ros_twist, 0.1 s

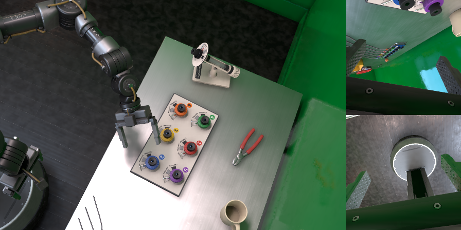R 457 21 327, 0 0 -100, 0 -100 0, 110. L 683 297 165, 56 -56 -62, 83 35 43, 110. Camera 836 -121 1521, -6 38 -92, 91 39 10

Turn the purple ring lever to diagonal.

right_twist: {linear: {x: 0.000, y: 0.000, z: 0.000}, angular: {x: 0.00, y: 0.00, z: 0.00}}
right_gripper: {position: 0.110}
left_twist: {linear: {x: 0.080, y: -0.208, z: 0.002}, angular: {x: 1.15, y: -0.66, z: -1.02}}
left_gripper: {position: 0.110}
